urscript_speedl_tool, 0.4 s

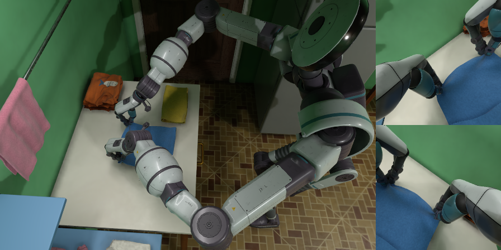R -288 1120 827, -5 100 -5, -100 -5 -6, 0, tips 20 45 154, 29 59 154, 6 60 155. L -294 1126 641, -3 100 5, 98 4 -20, 0, tips 20 -47 154, 25 -64 155, 6 -64 154. Base. Camera 1963, 1 81 59, 100 -1 0

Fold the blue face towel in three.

speedl(in_tool([0.009, -0.041, -0.069, -0.12, -0.01, -0.02]), a=5) # right
rq_move(255) # right
set_thumb([0.000, 0.000, 0.000]) # right
set_index([0.000, 0.000, 0.000]) # right
set_middle([0.000, 0.000, 0.000]) # right
speedl(in_tool([0.009, 0.039, -0.068, 0.12, 0.00, 0.00]), a=5) # left
rq_move(255) # left
set_thumb([0.000, 0.000, 0.000]) # left
set_index([0.000, 0.000, 0.000]) # left
set_middle([0.000, 0.000, 0.000]) # left
set_base([0.000, 0.000, 0.000])
